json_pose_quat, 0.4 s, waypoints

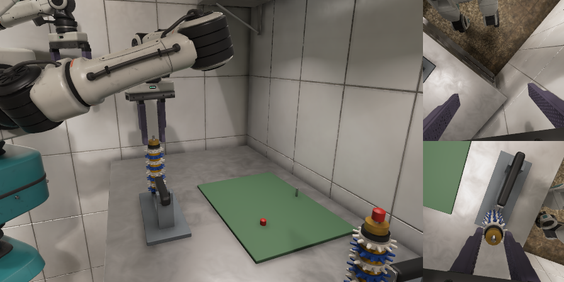R 374 -244 1055, 0 0 -100, -82 58 0, 40. L 427 107 1200, 0 0 -100, 0 100 0, 128. Base. Camera -247 -697 1272, 88 38 -29, 39 -92 -1
{"right": {"position": [0.374, -0.244, 1.055], "rotation": [0.001, -0.459, 0.888, 0.000], "gripper": 0.040}, "left": {"position": [0.427, 0.107, 1.200], "rotation": [0.000, -0.001, 1.000, 0.000], "gripper": 0.128}, "base": [0.000, 0.000, 0.000]}

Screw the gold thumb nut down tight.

{"right": {"rotation": [0.000, -0.783, 0.623, 0.002]}}
